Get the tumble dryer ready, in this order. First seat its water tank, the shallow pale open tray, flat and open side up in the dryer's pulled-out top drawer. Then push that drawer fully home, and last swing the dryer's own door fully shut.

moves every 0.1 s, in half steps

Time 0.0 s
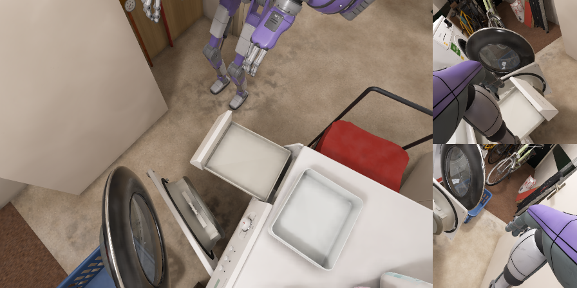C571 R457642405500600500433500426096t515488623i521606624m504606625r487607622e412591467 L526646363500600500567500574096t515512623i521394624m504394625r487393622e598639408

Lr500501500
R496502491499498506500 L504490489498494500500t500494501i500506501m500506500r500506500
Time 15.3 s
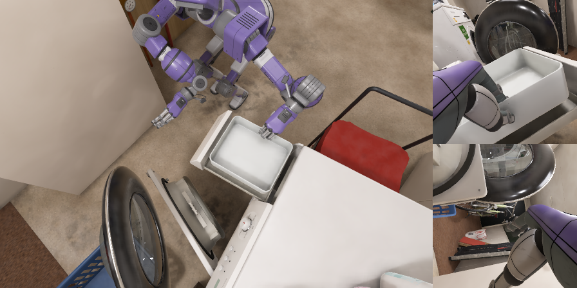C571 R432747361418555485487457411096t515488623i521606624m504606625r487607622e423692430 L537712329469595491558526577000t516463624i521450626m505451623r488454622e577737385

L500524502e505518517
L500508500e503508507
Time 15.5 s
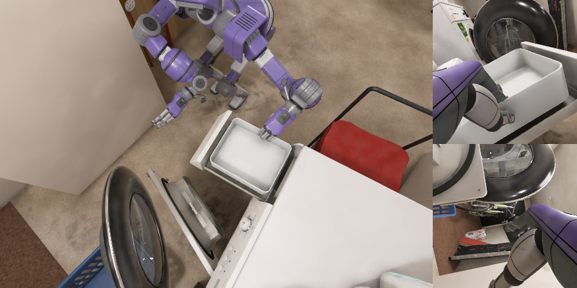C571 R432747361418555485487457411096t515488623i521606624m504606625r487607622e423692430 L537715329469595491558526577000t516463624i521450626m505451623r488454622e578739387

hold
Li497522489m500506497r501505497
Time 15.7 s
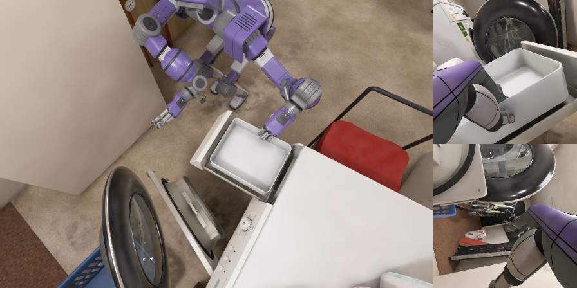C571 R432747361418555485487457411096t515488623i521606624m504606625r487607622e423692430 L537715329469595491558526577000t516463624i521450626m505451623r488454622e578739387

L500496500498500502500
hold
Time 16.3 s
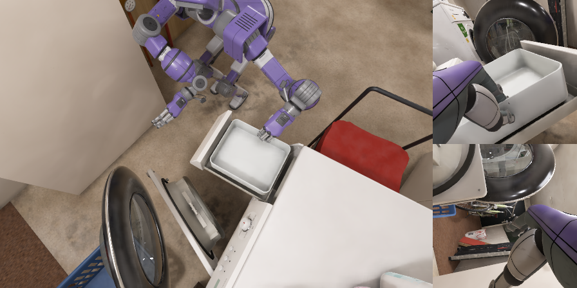C571 R432747361418555485487457411096t515488623i521606624m504606625r487607622e423692430 L536718329467594490558528577000t516463624i522450626m505451623r488454621e577742388

L500524502
L500520502
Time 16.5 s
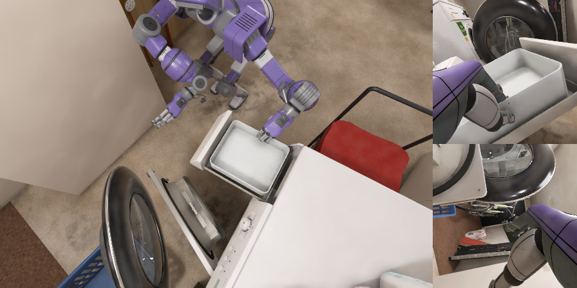C571 R432747361418555485487457411096t515488623i521606624m504606625r487607622e423692430 L536721329467594490558528577000t516463624i522450626m505451623r488454621e577744389

L500514500
L500512500
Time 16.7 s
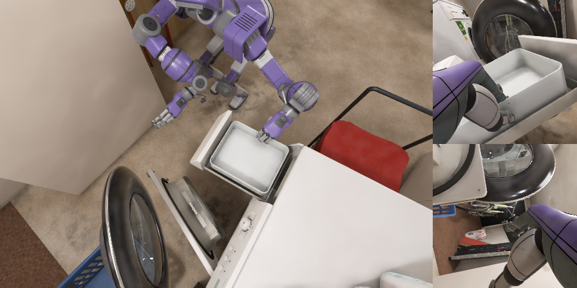C571 R432747361418555485487457411096t515488623i521606624m504606625r487607622e423692430 L536722329468594490558528577000t516463624i522450626m505451623r488454621e577746390

L500508500
hold
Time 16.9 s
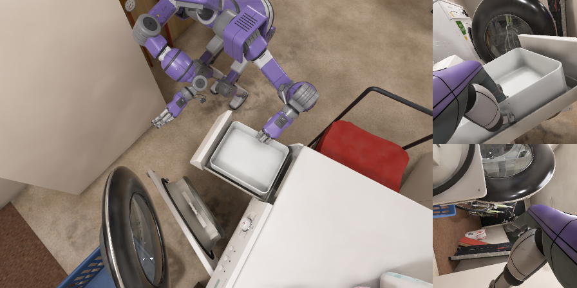C571 R432747361418555485487457411096t515488623i521606624m504606625r487607622e423692430 L536723329467594490558528576000t516463624i522450626m505451623r488454621e577746390

hold
L500500500
hold
L500500500
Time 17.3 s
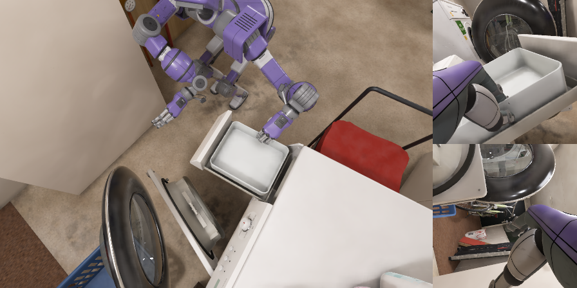C571 R432747361418555485487457411096t515488623i521606624m504606625r487607622e423692430 L536723329467594490558528577000t516463624i522450626m505451623r488454621e577746390

hold
L500498500
Lt502465483m499507496r500504498
hold
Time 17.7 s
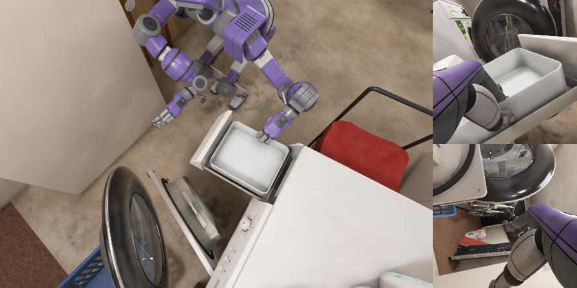C571 R432747361418555485487457411096t515488623i521606624m504606625r487607622e423692430 L536723329467594490558528577000t516463624i522450626m504451623r488454621e577746390

hold
L500500500500500500500t501475489i498516493m501504497r501503498
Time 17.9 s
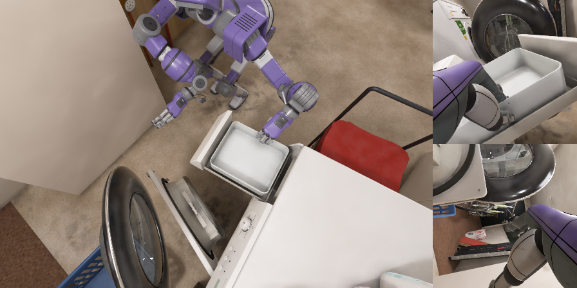C571 R432747361418555485487457411096t515488623i521606624m504606625r487607622e423692430 L536723329467594490558528577000t516463624i522450626m503451623r487454621e577746390

Lt500492497i499505498m501501499r501501499
Lt500501500i501500500m500499500r500499500
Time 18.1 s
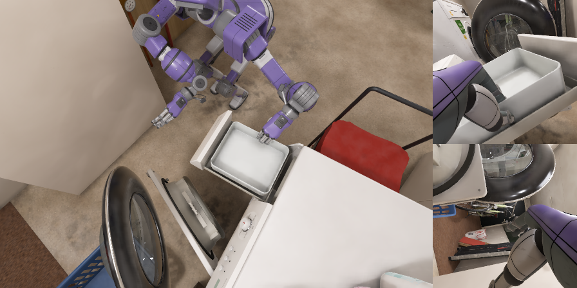C571 R432747361418555485487457411096t515488623i521606624m504606625r487607622e423692430 L536723329468594491558528577000t515464624i520449626m504451623r488453621e577746390

Lt501501500i503499500m500499500r500499500
Lt500501500i501498500m500498500r500498500
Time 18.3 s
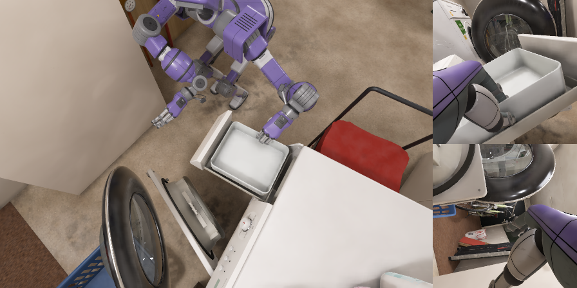C571 R432747361418555485487457411096t515488623i521606624m504606625r487607622e423692430 L536723329468594490558528577002t516465625i521448626m504450623r488453621e577746390

Lt500502500i501498500m500497500r500497500
Lt500505500i501489501m500493501r500492500
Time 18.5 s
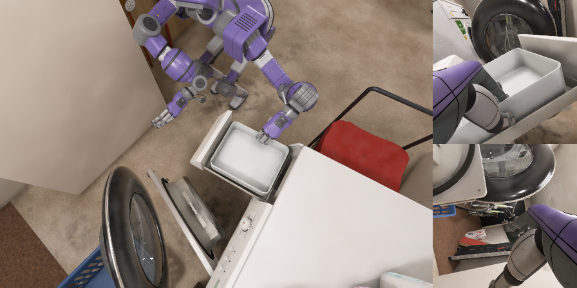C571 R432747361418555485487457411096t515488623i521606624m504606625r487607622e423692430 L536723329467594490558528577004t516466625i522446626m504448623r488451621e577746390

Lt500510500i500483501m500487502r500480502
Lt500514500i499484500m500483502r500479500
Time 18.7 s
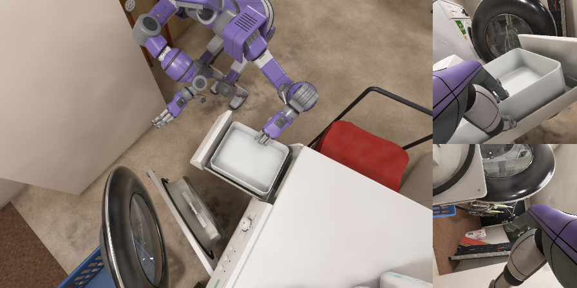C571 R432747361418555485487457411096t515488623i521606624m504606625r487607622e423692430 L536723329467594490558528577021t516472625i522434627m504439624r488438622e577746390

Lt499516500i499485499m500482502r500479500
Lt499512500i499489499m500485501
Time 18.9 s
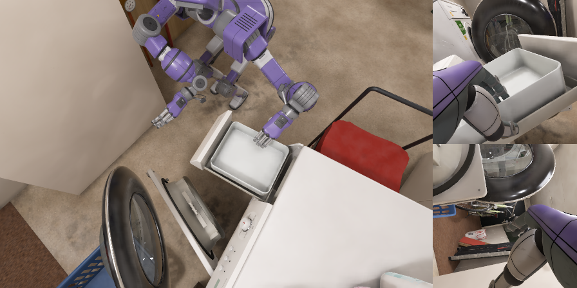C571 R432747361418555485487457411096t515488623i521606624m504606625r487607622e423692430 L536723329467594490558528577040t515482625i521426626m504428625r488426622e577746390

Lt500506500r500491500
hold
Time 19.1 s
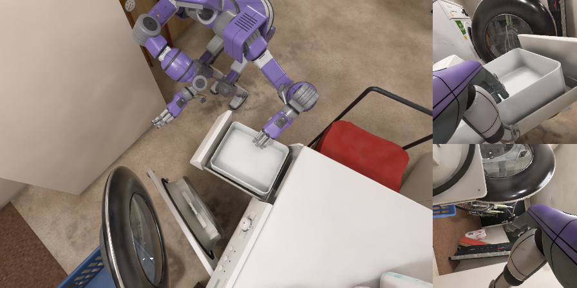C571 R432747361418555485487457411096t515488623i521606624m504606625r487607622e423692430 L536723329467594490558528577049t515486625i521421626m504422626r488421622e577746390

Lm500498500
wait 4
L500498500
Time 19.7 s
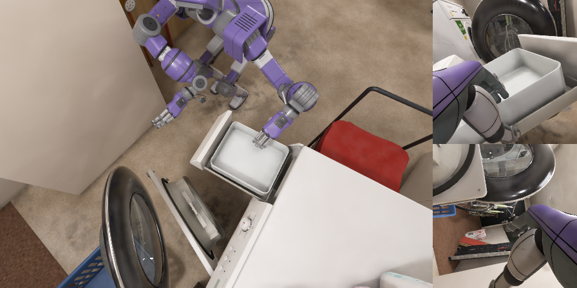C571 R432747361418555485487457411096t515488623i521606624m504606625r487607622e423692430 L536723329467594490558528577050t515486625i521421626m504421626r488420622e577746390

L502484500
L502468500
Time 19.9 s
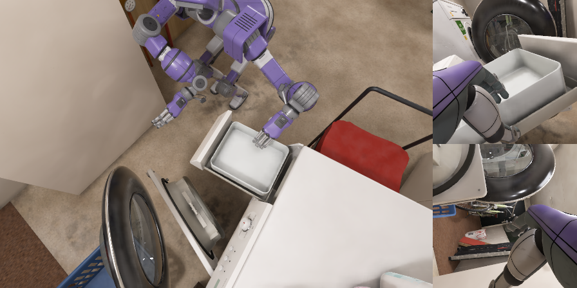C571 R432747361418555485487457411096t515488623i521606624m504606625r487607622e423692430 L536722329467594490558528577050t515486625i521421626m504421626r488420622e577745389

L500448502
L493436503500500498500
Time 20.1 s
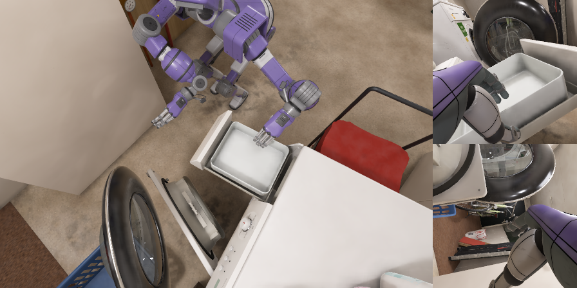C571 R432747361418555485487457411096t515488623i521606624m504606625r487607622e423692430 L536717329467594490558528577050t515486625i521421626m504421626r488420622e578742388

L470428504498500488500
L444436505496500478500
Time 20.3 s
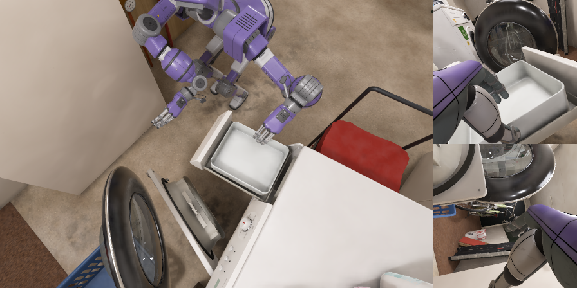C571 R432747361418555485487457411096t515488623i521606624m504606625r487607622e423692430 L534710329470595490559526577050t515486625i521421626m504421626r488420622e579734385

R500500500 L420446505494500471500
L404458508494500467500
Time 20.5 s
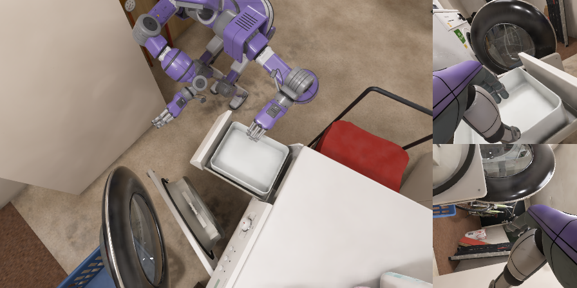C571 R432747361418555485487457411096t515488623i521606624m504606625r487607622e423692430 L527704330481597488561521576050t515486625i521421626m504421626r488420622e580723382

L396470510493500465500
L389478513493500463500
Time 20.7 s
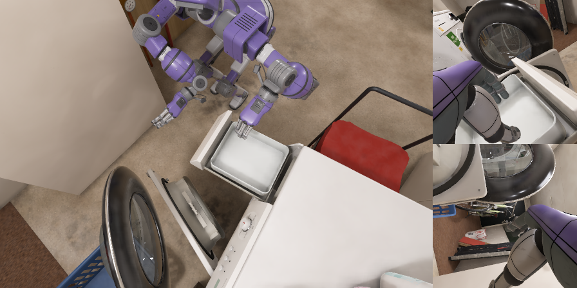C571 R432747361418555485487457411096t515488623i521606624m504606625r487607622e423692430 L516700331494599486564515576050t515486625i521421626m504421626r488420622e580710380

R500500500 L389484513493500465500
L389488513493500465500
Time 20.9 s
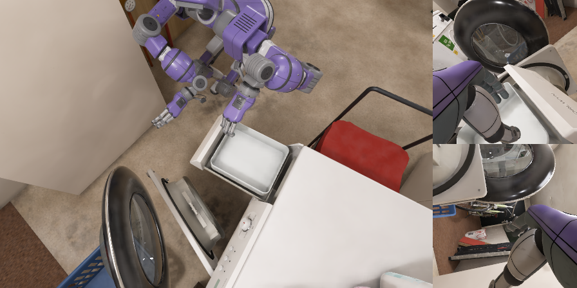C571 R432747361418555485487457411096t515488623i521606624m504606625r487607622e423692430 L506699332507598484565508576050t515486625i521421626m504421626r488420622e577695379

L392496511493500465500
L398512509493500465500e408388489
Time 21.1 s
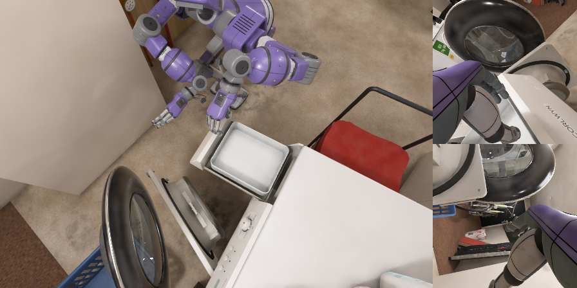C571 R432747361418555486487457411096t515488623i521606624m504606625r487607622e423692430 L495698333520596482565501576050t515486625i521421626m504421626r488420622e569680378

L409542505496500468500e409424483
L425570500497500472500
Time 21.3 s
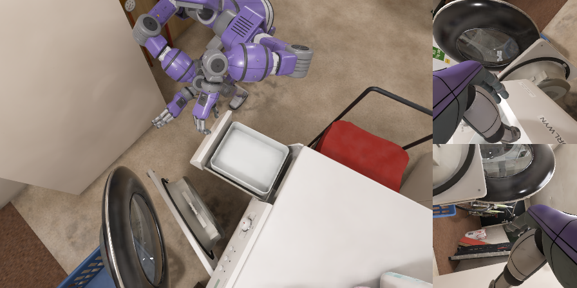C571 R432747361418555485487457411096t515488623i521606624m504606625r487607622e423692430 L486701334532593480565494576050t515486625i521421626m504421626r488420622e559671377

L446582496496500478500
L456584496496500480500
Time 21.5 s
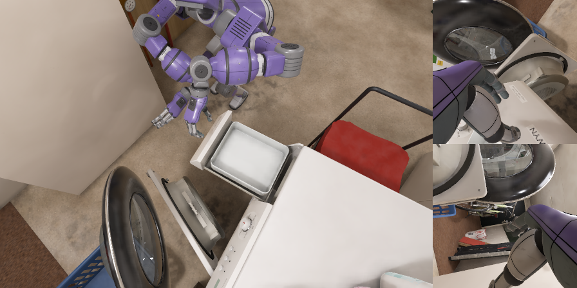C571 R432747361418555485487457411096t515488623i521606624m504606625r487607622e423691430 L480710334540589479564489576050t515486625i521421626m504421626r488420622e551668375

L467574496497500484500
L473560497497502486500
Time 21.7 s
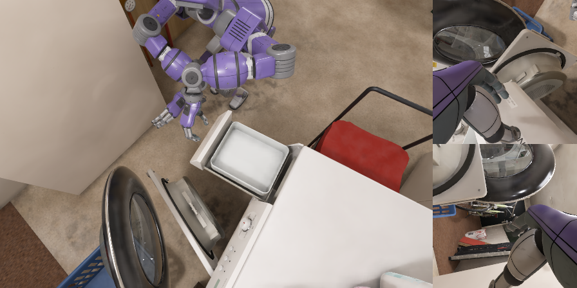C571 R432747361418555485487457411096t515488623i521606624m504606625r487607622e423691430 L477717333545586478563486576050t515486625i521421626m504421626r488420622e545667373

L485532499
hold
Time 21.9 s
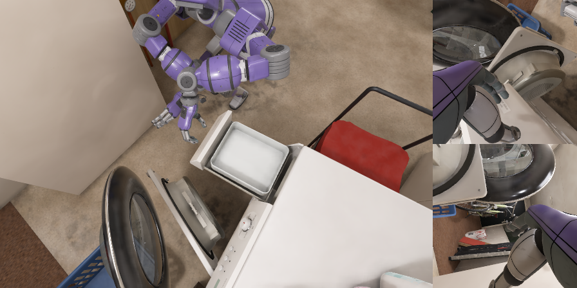C571 R432747361418555485487457411096t515488623i521606624m504606625r487607622e423691430 L475721333548585477563484576050t515486625i521421626m504421626r488420622e542667372

hold
hold
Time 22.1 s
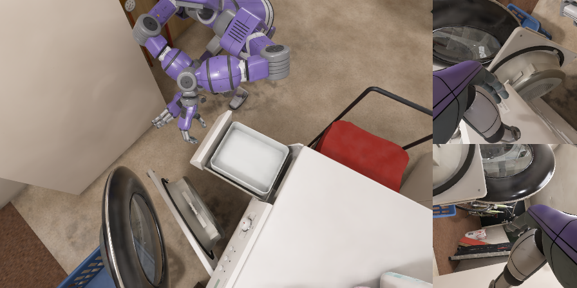C571 R432747361418555485487457411096t515488623i521606624m504606625r487607622e423691430 L475721333548585477563485576050t515486625i521421626m504421626r488420622e542667372

L513500491500498500500
L528500485500498498500
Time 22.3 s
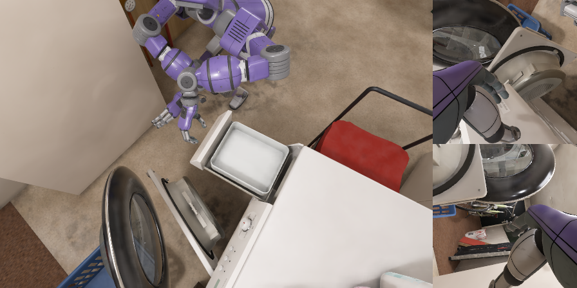C571 R432747361418555485487457411096t515488623i521606624m504606625r487607622e423691430 L476721333548585477563485576050t515486625i521421626m504421626r488420622e543667372

L535500481500496498500
L537498479500496498500
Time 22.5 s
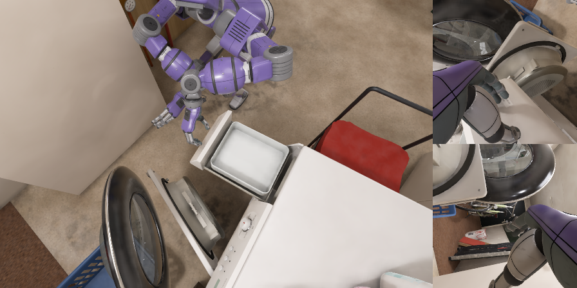C571 R432747361418555485487457411096t515488623i521606624m504606625r487607622e423691430 L479722331549584478562484577050t515486625i521421626m504421626r488420622e545668372

L546498473499496496500
L559502466499496494500
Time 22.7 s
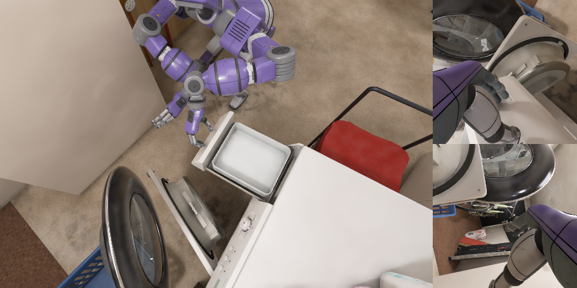C571 R432747361418555485487457411096t515488623i521606624m504606625r487607622e423691430 L483721328550584478561484577050t515486625i521421626m504421626r489420622e548670373

L575502457499494494500
L584502451499492494500r498501500
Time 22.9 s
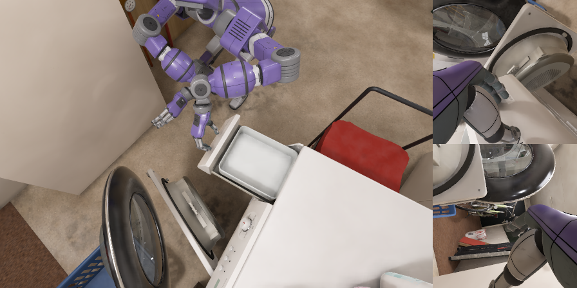C571 R432747361418555485487457411096t515488623i521606624m504606625r487607622e423691430 L490721325551583478560483578050t515486625i521421626m504421626r489419621e553672373

L591502446499490494500
L591502446497490494500r497501500e550546505
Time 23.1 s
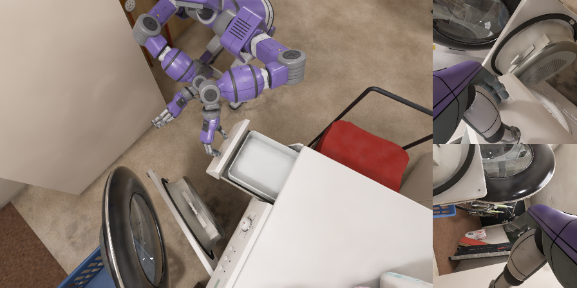C571 R432747361418555485487457411096t515488623i521606624m504606625r487607622e423691430 L499721319553582479558483580050t515486625i521421626m504421626r489419621e558676373

L594502447497490494500
L596504447497490494500r498501500
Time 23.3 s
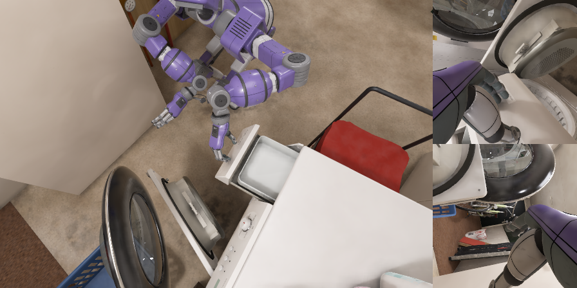C571 R432747361418555485487457411096t515488623i521606624m504606625r487607622e423692430 L508721314555581480555483581050t515486625i521421626m504421626r488419621e563681374

L592502448497492496500
L590504450499492496500r498502501
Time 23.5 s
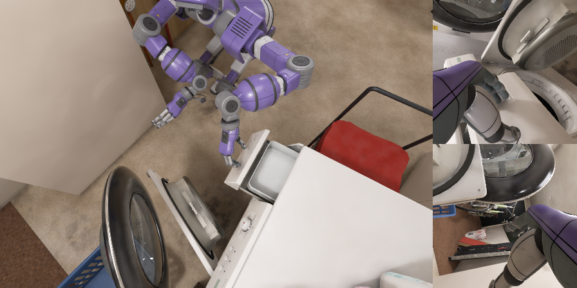C571 R432747361418555485487456411096t515488623i521606624m504606625r487607622e423692430 L516721309557580480554483583050t515486625i521421626m504421626r487419621e567685375

L586504451499492496500
L576504459497492496500
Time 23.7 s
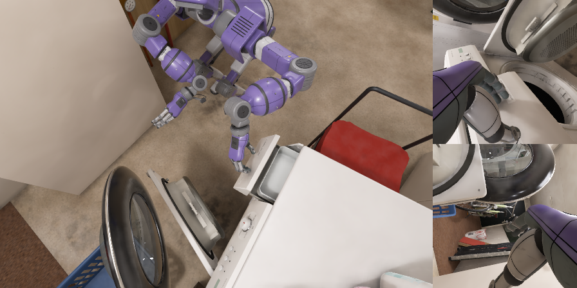C571 R432747361418555485487457411096t515488623i521606624m504606625r487607622e423692430 L525721304558579481552483584050t515486625i521421626m504421626r486419622e570689376

L563504466r500503500
L554504471500494498500r500503500
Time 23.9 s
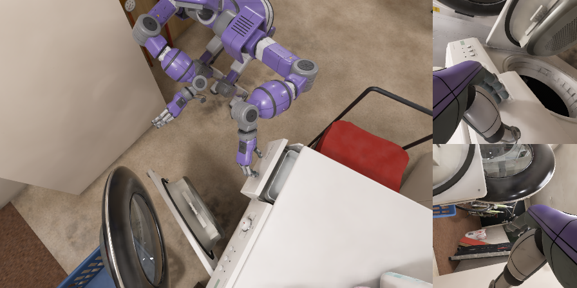C571 R432747361418555485487457411096t515488623i521606624m504606625r487607622e423692430 L531721301558579481550484585050t515486625i521421626m504421626r486419622e572692376

L541504478500494498500
L533504483
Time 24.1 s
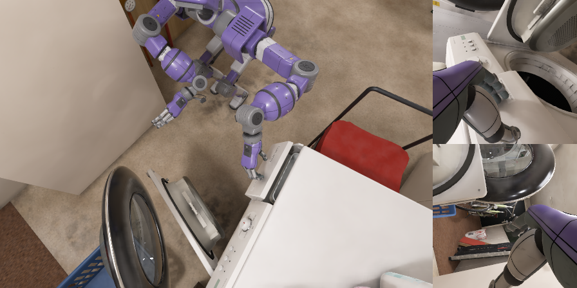C571 R432747361418555485487457411096t515488623i521606624m504606625r487607622e423692430 L535721298559578481549483586050t515486625i521421626m504421626r487420622e573693376

L526502487500496498500r500502500
L520502490
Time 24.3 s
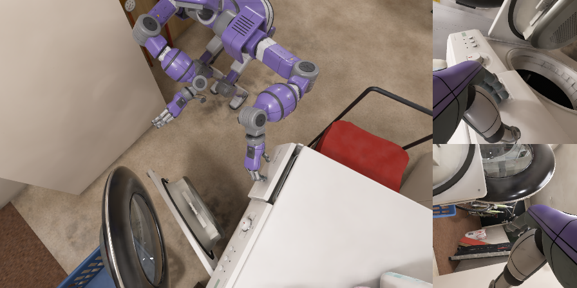C571 R432747361418555485487457411096t515488623i521606624m504606625r487607622e423692430 L537721297560578481549484586050t515486625i521421626m504421626r487421622e573694376

L517502493
L515502493
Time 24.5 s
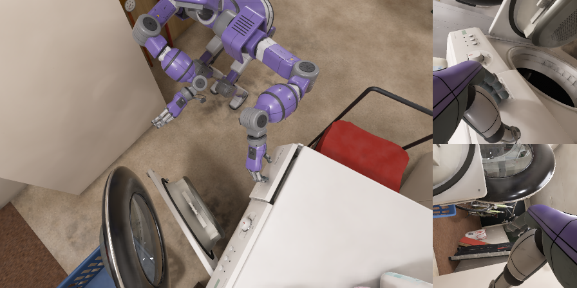C571 R432747361418555485487457411096t515488623i521606624m504606625r487607622e423692430 L539721296560578481548483586050t515486625i521421626m504421626r487421621e573694377

L513502493r500501501
L511502494
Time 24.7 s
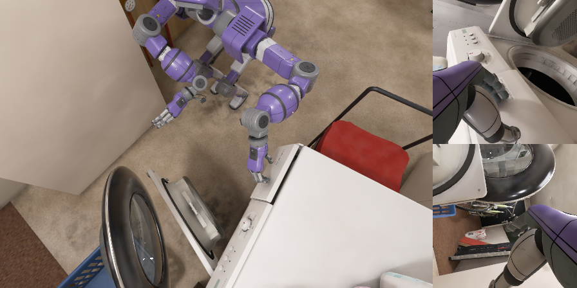C571 R432747361418555485487457411096t515488623i521606624m504606625r487607622e423692430 L540721296560578481548483586050t515486625i521421626m504421626r487421621e574694377

L511504496500496500500
L511504496
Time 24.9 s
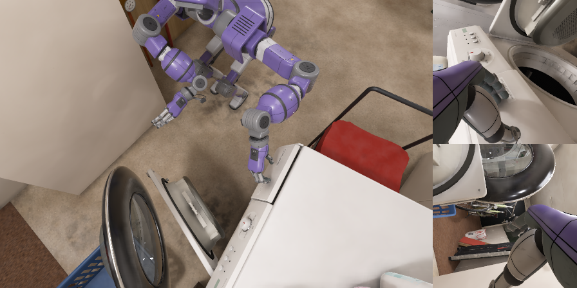C571 R432747361418555485487457411096t515488623i521606624m504606625r487607622e423692430 L540721295560578481548484586050t515486625i521421626m504421626r488421622e574695377

L511504496r499500500
L511502494
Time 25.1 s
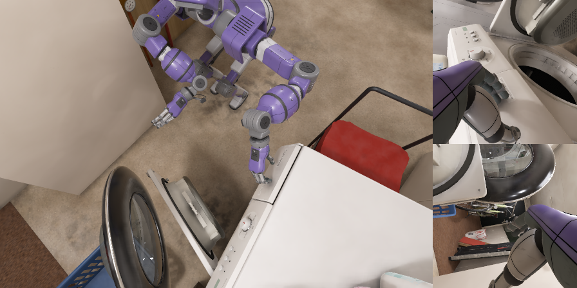C571 R432747361418555485487457411096t515488623i521606624m504606625r487607622e423692430 L541721295560578482547484587050t515486625i521421626m504421626r488421622e574695377

L511502494r500499500
L511502494
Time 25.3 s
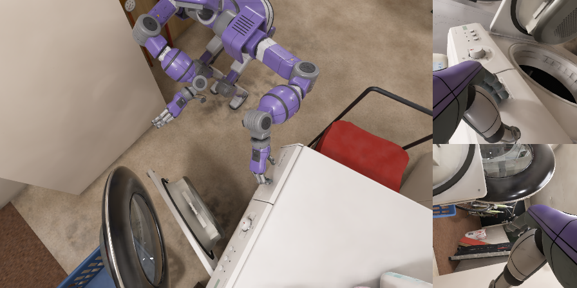C571 R432747361418555485487457411096t515488623i521606624m504606625r487607622e423692430 L542721295560578482547484587050t515486625i521421626m504421626r488421622e574695377

L509502496
Lr499498500
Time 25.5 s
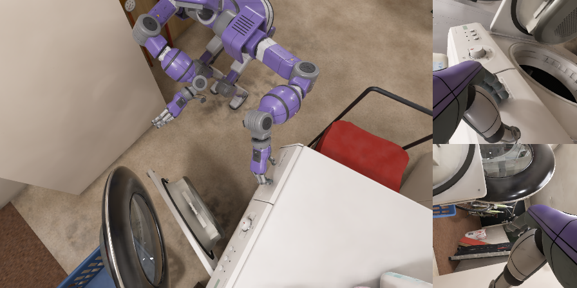C571 R432747361418555485487457411096t515488623i521606624m504606625r487607622e423692430 L542721294560578482547484587050t515486625i521421626m504421626r489421621e574695377

hold
Lr498498501
L502504498t500502500i500497500m500498500r497495501
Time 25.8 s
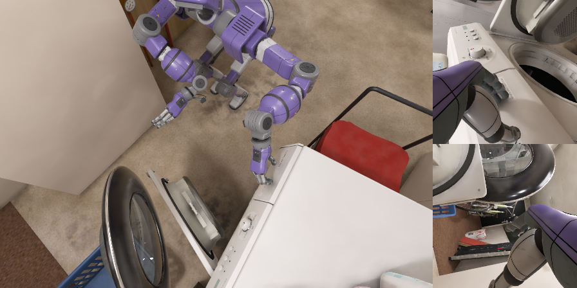C571 R432747361418555485487457411096t515488623i521606624m504606625r487607622e423692430 L542721294560578482547484586050t515486625i521421626m504420626r489421621e574695377

L484504503502500502500t500508500i500492500m500492500r497488501
L460502506t500513500i500487500m500487500r497482500
